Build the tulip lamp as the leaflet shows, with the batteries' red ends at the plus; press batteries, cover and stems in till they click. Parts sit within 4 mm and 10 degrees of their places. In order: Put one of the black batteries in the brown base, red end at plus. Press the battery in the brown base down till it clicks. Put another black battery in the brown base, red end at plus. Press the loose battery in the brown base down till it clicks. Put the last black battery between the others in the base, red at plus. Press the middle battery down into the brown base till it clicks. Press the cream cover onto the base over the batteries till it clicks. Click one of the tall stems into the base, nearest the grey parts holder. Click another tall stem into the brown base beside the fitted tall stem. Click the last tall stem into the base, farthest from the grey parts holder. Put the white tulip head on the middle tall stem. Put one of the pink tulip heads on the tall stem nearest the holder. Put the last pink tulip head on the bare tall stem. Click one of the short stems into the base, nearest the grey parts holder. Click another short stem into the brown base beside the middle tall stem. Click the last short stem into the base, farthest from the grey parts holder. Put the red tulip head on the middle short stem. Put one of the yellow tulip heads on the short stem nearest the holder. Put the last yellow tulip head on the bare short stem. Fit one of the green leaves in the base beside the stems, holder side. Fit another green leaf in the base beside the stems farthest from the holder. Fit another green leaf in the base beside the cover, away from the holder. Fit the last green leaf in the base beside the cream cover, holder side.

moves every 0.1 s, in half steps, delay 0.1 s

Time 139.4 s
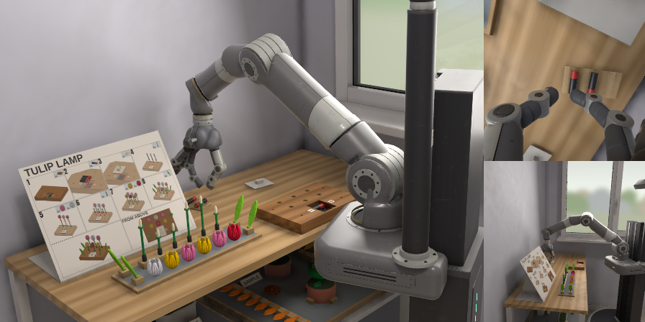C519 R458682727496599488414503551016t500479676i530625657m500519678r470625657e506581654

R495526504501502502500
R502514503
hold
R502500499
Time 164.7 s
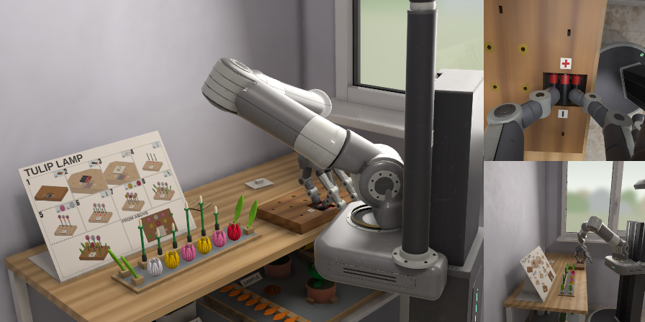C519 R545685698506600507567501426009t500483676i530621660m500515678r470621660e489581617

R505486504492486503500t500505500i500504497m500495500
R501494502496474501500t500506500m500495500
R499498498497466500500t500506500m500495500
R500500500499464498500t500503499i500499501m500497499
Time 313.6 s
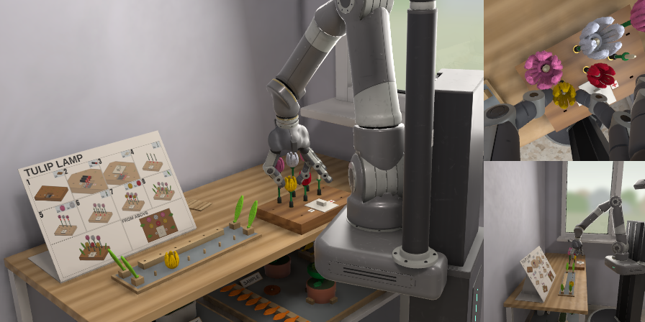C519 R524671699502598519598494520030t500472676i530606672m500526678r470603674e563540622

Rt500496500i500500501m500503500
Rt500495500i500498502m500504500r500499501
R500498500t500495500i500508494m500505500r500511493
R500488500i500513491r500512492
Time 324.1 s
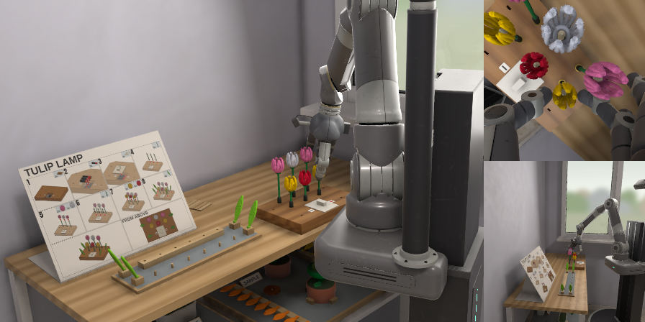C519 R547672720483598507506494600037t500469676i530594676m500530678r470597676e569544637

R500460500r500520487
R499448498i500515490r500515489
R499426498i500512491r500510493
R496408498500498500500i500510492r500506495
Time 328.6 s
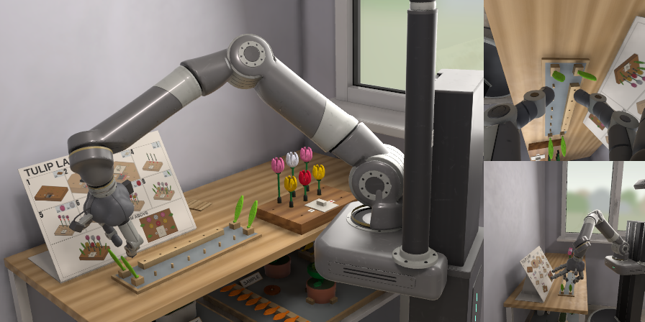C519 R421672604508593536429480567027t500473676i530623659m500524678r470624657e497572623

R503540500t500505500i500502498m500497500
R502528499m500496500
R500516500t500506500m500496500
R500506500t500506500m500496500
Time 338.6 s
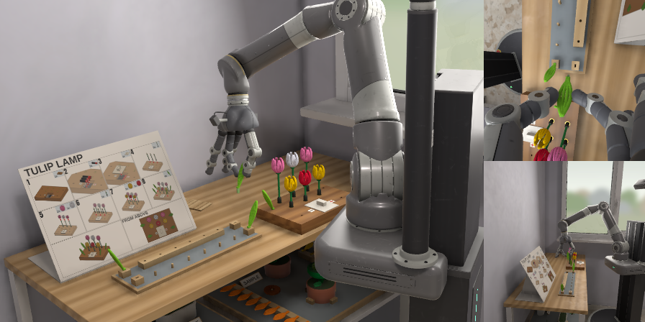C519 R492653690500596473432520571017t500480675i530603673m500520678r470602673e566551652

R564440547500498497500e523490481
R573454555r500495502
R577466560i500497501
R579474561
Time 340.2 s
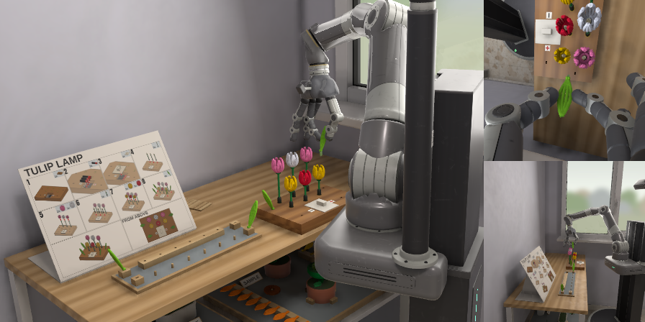C519 R553653736503597474432521570017t500480675i530595676m500520678r470595676e585561664

R506586505e516526525
R500570500e515522521
R499546498
R499528498
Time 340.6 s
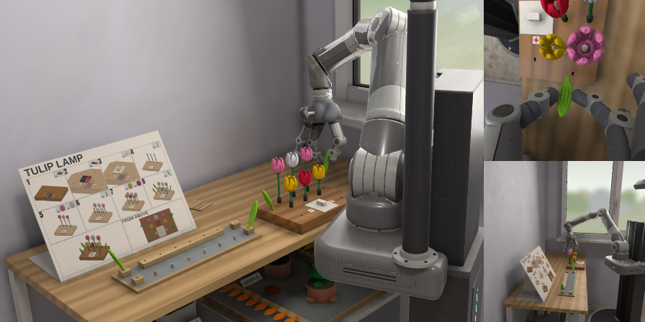C519 R554671737503597474432521570017t500480675i530595676m500520678r470595676e589567670

hold
R500502500
hold
hold
R502506499509502506500
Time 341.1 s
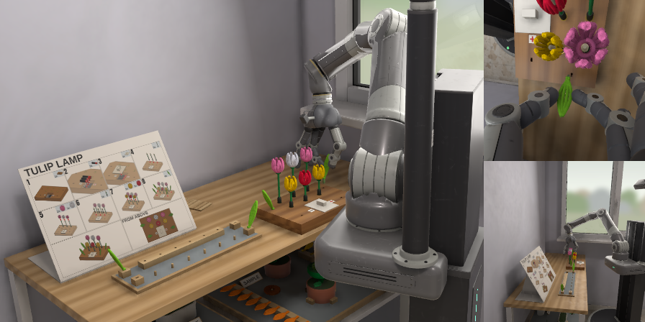C519 R554673737503597475432520570017t500480675i530595676m500520678r470595676e589568671

R505514496516504508500
R506514495512504506500
R502512499
R498510501
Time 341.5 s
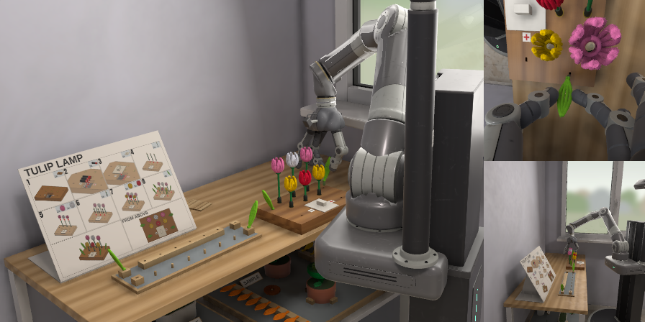C519 R555676736498598482433512573017t500480675i530595676m500520678r470595676e592565667

R500508500
R500508500
R499510498
R499508498
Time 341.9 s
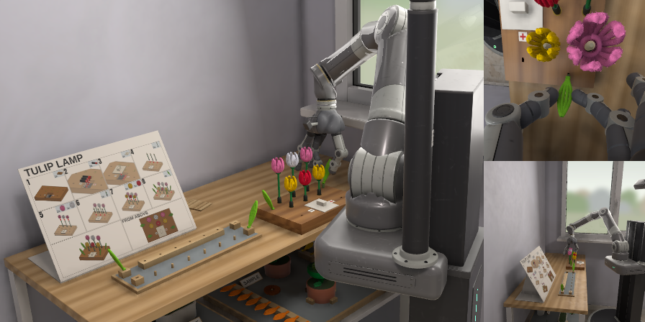C519 R554677736498598482433512573017t500480675i530595676m500520678r470595676e592566668

hold
hold
R500504500
R499508498t500504499m500491497
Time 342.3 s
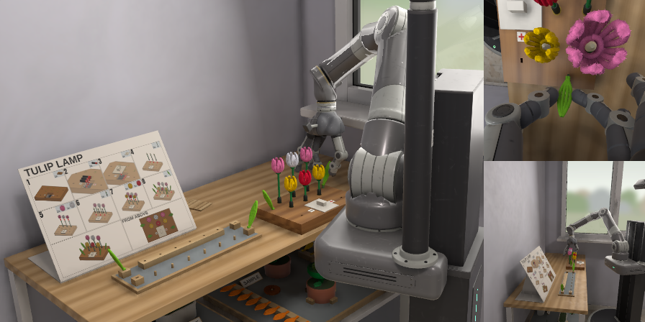C519 R554679736498598482433512573017t500480675i530595676m500520678r470595676e592566668

R499508498t500501500m500497499
Rt500499500m500501500
Rt500498500m500502500
R500500500t500497500m500503500
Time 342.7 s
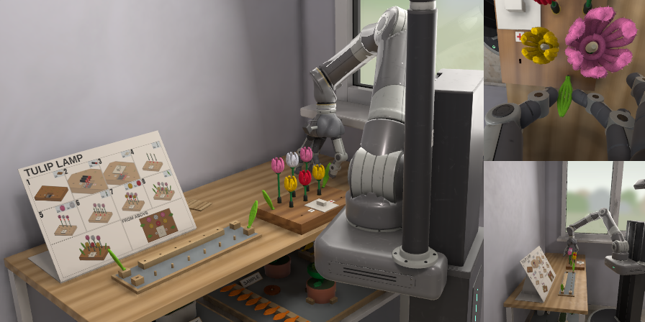C519 R554680736498598482433512573019t500479676i530595676m500521678r470595676e592567668

hold
R500498500t500497500i500502499r500502499
R500488500t500497500i500515492r500515492
R500480500i500517491r500520489
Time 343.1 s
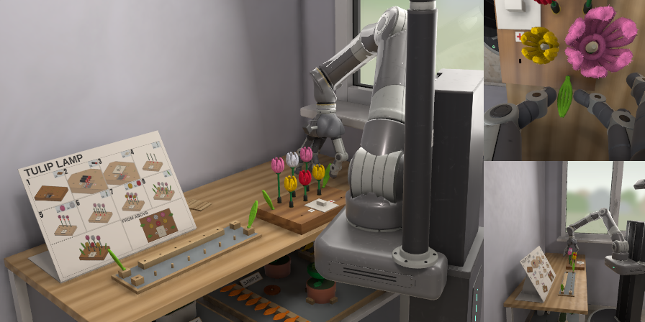C519 R554680736498598482433512573025t500476676i530596675m500524678r470596676e592566668

R500484500i500516490r500520488
Rt500499500i500515489r500516489
R500500500i500513490r500511491
Rr500507494
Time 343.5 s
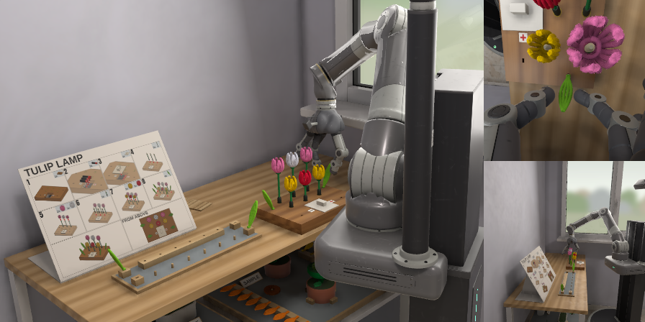C519 R554677736498598482433512573027t500474676i530617663m500524678r470620661e592565667

R499496498i500505496
R500478500r500505496
R500460497500502500500
R498458487502516499500i500501499r500504497e501478472
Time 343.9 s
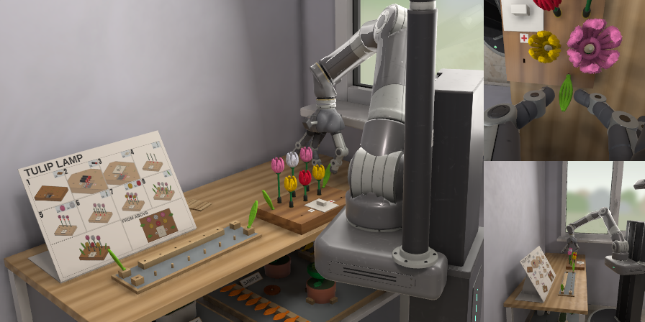C519 R554675736498598482433512573027t500474676i530624658m500524678r470621660e591565666

R496464478503530500500r500501499
R497472472503536500500
R494478472502536499500
R493482473502536499500
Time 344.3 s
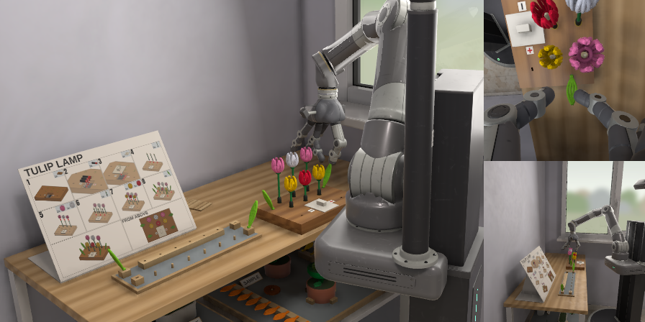C519 R553666731495599486451510587027t500474676i530625657m500524678r470623658e590557657

R493484473502536499500r500502498
R493486473502536499500
R490488473502536499500
R490490473502536499500
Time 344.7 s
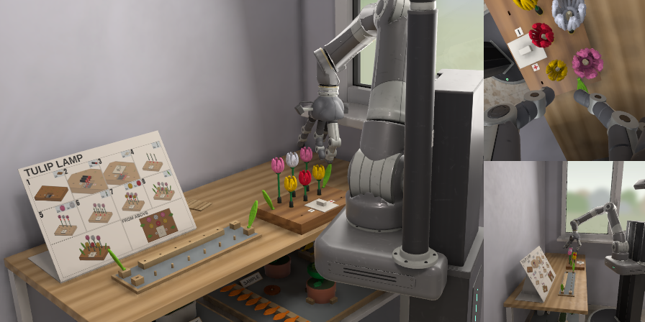C519 R552663726493599489474509596027t500474676i530625657m500524678r470623659e588552650

R488490474502536499500
R485490473502536499500r500503497
R484492475500536497500
R483494473500536497500
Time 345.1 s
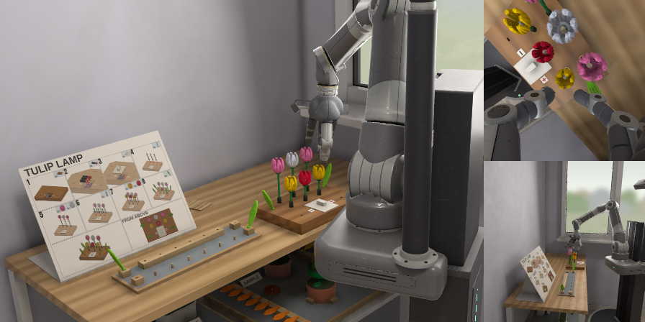C519 R549661719491599493506508600027t500474676i530625657m500524678r470623659e581546640

R481494474502536499500e482484469
R479496475503536498500e483486470
R477498475500536497500
R472500476500536497500
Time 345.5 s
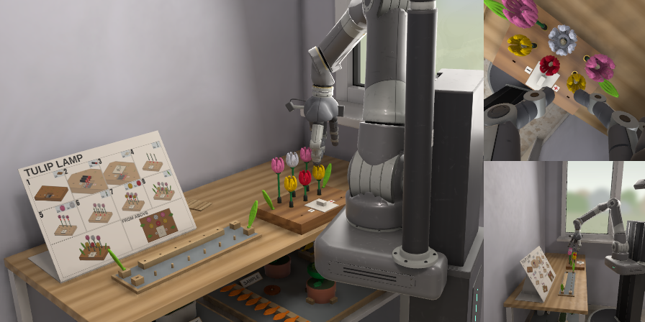C519 R545660715492600497531506595027t500474676i530625657m500524678r470622659e578544635

R472500476500536497500
R474500475500536497500
R472500476500536497500
R471500477499536498500
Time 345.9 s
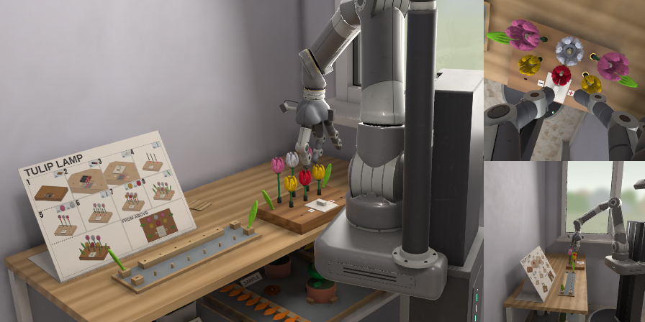C519 R539660709493600499556505582027t500474676i530625657m500524678r470622659e573542629

R469502475499536498500
R471502474499536498500
R471502474499536496500
R471502474498536497500
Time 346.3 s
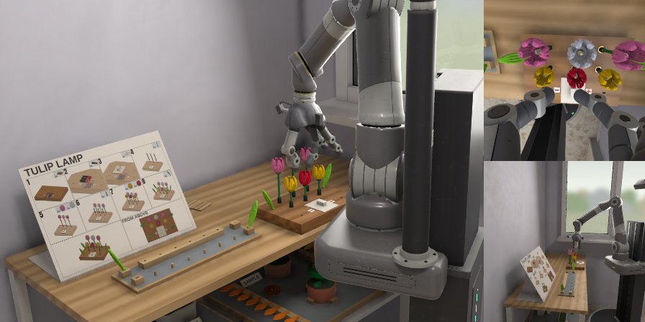C519 R532660703495600500580504560027t500474676i530625657m500524678r470622659e569540625

R469502475499536498500
R471502477499536498500
R469502475498536497500
R469502475498536497500
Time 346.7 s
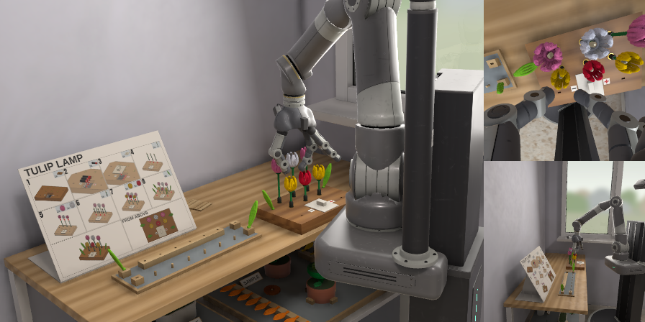C519 R525661697498600500593502536027t500474676i530625657m500524678r470622659e566540623

R469504475499536498500
R469504475499536498500
R471504477497534500500
R471504477497534500500
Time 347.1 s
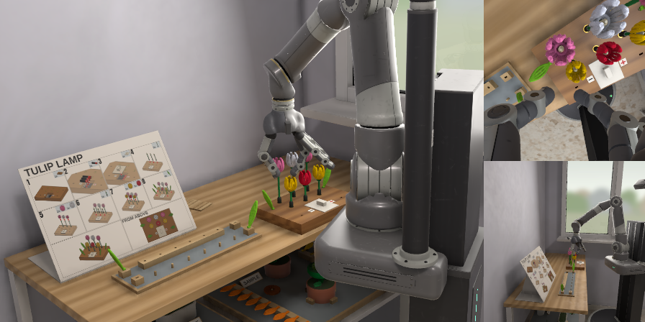C519 R518662691500600499600500508027t500474676i530625657m500524678r470622659e565540622

R469506478497536500500
R468506477497536500500
R468506477497536500500
R468506477497536500500
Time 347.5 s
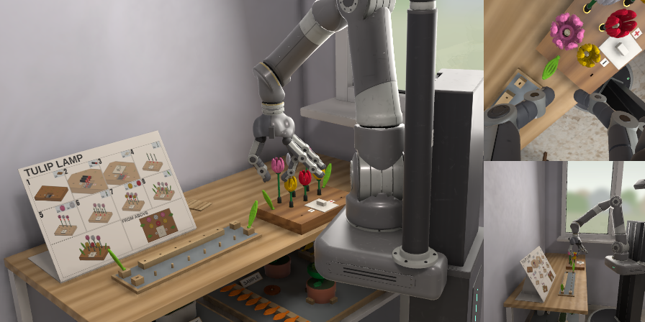C519 R511663686500600497598499480027t500474676i530625657m500524678r470622659e563540623

R469506478497536500500e499504513
R469506478497536500500
R471506477497536500500
R467508475496536501500
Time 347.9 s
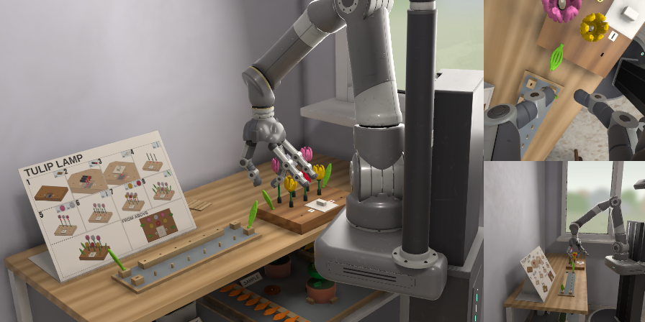C519 R505664681500600496588498453027t500474676i530625657m500524678r470622659e562541625

R468510477496536501500
R472516479497536500500
R475520479497532500500
R483522487498518501500
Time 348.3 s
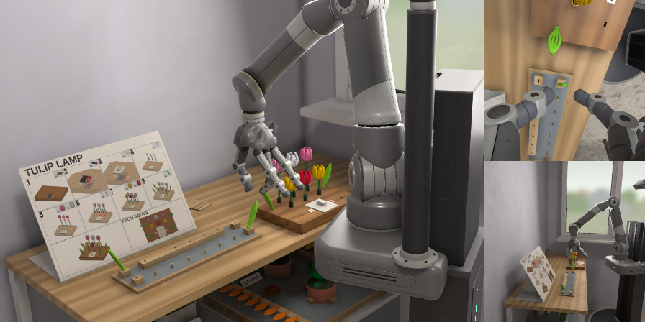C519 R498667675499600493572496431027t500474676i530625657m500524678r470622659e560542628

R495520496
R500512500
R500504500500500500500
hold
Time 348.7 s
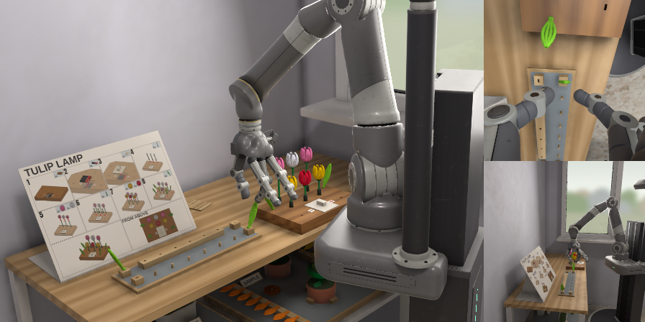C519 R496671675498600493568496427027t500474676i530625657m500524678r470622659e559542630

hold
R503506498501500502500
R504514495
R502522496
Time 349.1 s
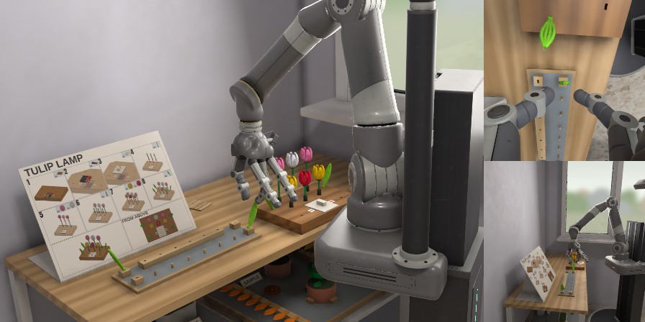C519 R497672674497600493568497427027t500474676i530625657m500524678r470622659e560542630

R500528500e491506514
R500534503e479506513
R500536500t500504500m500496500r500502498e476506511
R499530498t500505500m500495500e480504507
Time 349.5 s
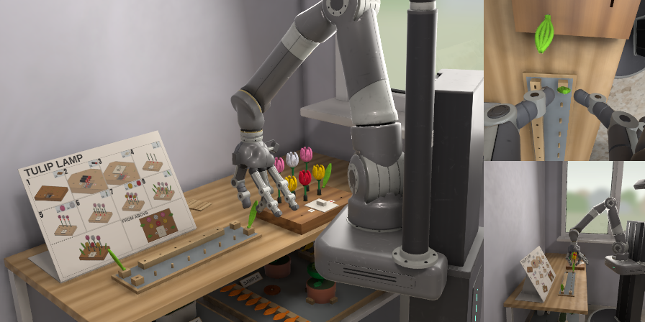C519 R497680674497600493568497427026t500474676i530625657m500524678r470622659e556544634

R500518500t500505500e488502504
R500506500501500502500t500505500m500495500
Rt500501500m500499500
Rt500502499i500498502m500494498r500502498
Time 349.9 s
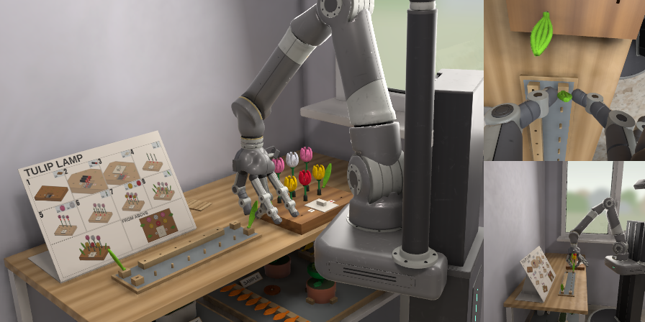C519 R497682674497600494568498427019t500478676i530625657m500520679r470621660e554544634

Rt500505498i500493506m500490496r500499501
Rt500507497m500488495r500494505
R500498500i500492506m500489496r500492506
R500482500t500508497i500492506r500491506
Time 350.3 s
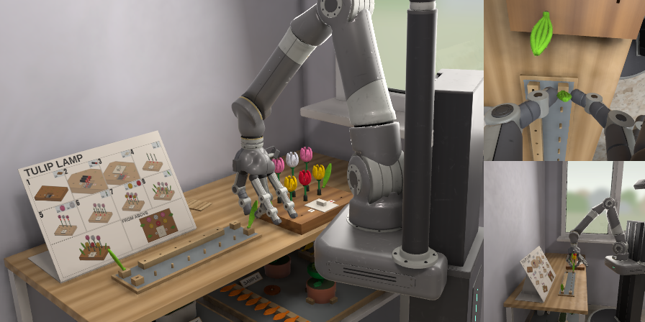C519 R497682674497600494568498427017t500479675i530618663m500518677r470616664e554544634

R507464502i500492506r500493505
R537458510t500506498i500492505m500491497r500492505
R566464519t500503499i500492505m500494498r500492505
R583472526500500497500t500504499i500492505m500493498r500495503
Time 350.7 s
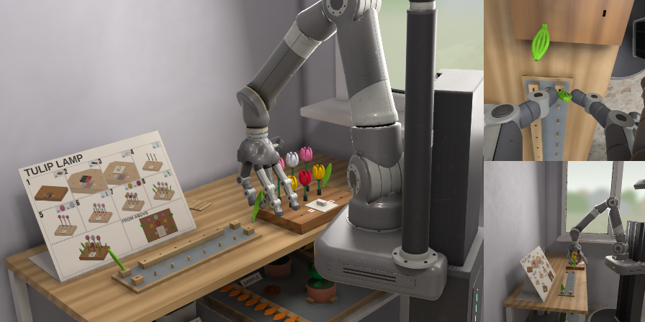C519 R502675676497600494568498427016t500479675i530609669m500519678r470608670e557542628

R589476526t500505498i500492505m500492497r500496502
R590478531t500506498i500492504m500490497r500496502
R591482532t500507498r500496502
R588486539500500497500i500496502m500489496r500496502
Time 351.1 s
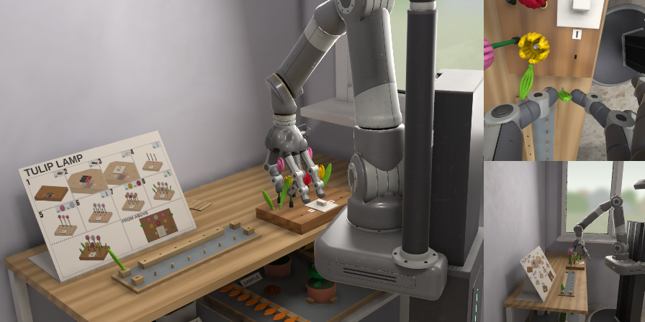C519 R524669683497600494568498427017t500479675i530599674m500519678r470601674e563539618

R585490544i500496502r500496502
R582494551
R579498556502502496500r500497501
R575500561
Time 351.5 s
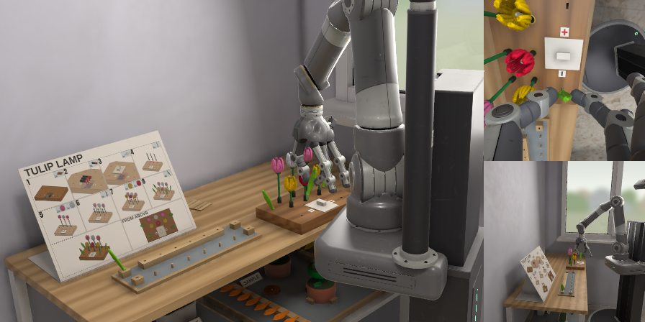C519 R541667693498600495568497427016t500479676i530595676m500518678r470598675e565540620

R573502563r500497501
R571506567500500497500
R569510566e522514553
R557512557502500496500
